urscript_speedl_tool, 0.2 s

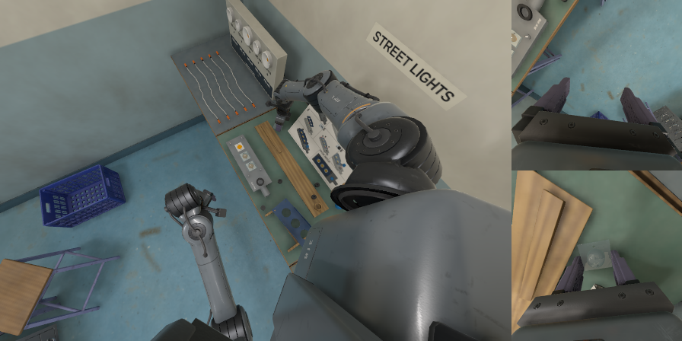R 141 911 622, 0 100 0, 35 0 94, 51. L -184 669 91, 0 100 0, -42 0 -91, 94. Base. Camera 1724, 0 94 35, 100 0 0

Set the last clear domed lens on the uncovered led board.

speedl(in_tool([0.024, -0.037, -0.141, 0.00, 0.00, 0.23]), a=5) # right
rq_move(132) # right
speedl(in_tool([0.000, 0.000, 0.000, 0.00, 0.00, 0.00]), a=5) # left
rq_move(0) # left
set_base([0.000, 0.000, 0.00])
